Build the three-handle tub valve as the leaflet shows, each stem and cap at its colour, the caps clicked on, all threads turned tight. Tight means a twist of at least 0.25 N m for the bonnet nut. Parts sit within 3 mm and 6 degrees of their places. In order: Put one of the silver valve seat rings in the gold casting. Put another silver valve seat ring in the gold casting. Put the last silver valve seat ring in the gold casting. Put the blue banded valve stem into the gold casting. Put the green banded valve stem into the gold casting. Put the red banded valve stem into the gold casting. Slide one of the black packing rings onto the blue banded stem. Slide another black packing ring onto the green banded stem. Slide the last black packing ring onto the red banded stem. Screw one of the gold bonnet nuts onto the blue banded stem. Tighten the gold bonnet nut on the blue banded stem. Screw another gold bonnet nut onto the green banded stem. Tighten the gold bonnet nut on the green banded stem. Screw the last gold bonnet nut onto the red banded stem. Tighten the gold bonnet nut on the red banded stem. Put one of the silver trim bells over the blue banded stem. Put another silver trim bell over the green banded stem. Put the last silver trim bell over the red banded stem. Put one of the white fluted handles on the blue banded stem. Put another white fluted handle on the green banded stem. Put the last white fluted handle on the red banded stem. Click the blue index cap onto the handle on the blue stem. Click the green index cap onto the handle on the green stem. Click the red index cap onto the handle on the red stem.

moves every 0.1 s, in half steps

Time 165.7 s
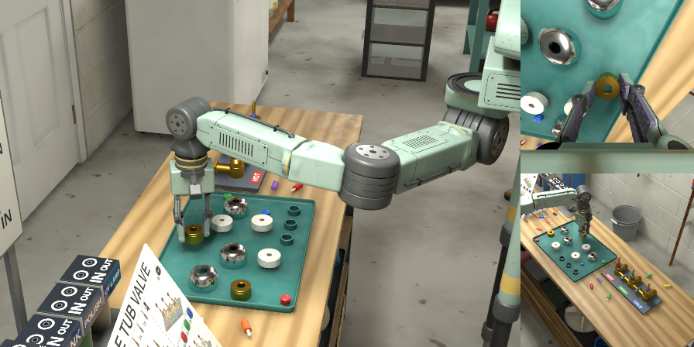C528 R468700568500600500402500482037e548646524

R504436522500480500500e496462511
R509450535500470500500e495464513
R511464547500464500500e489476516
R513474554500462500500e486482519
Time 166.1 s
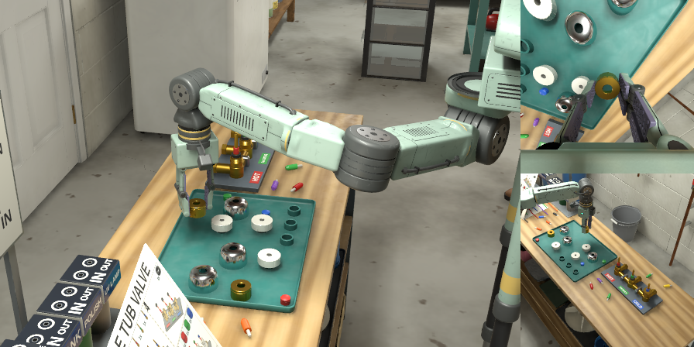C528 R470689574499600500407499463037e546640527

R513480556500462498500e489480518
R514480558502462500500
R514480558502462500500
R513478556500462500500
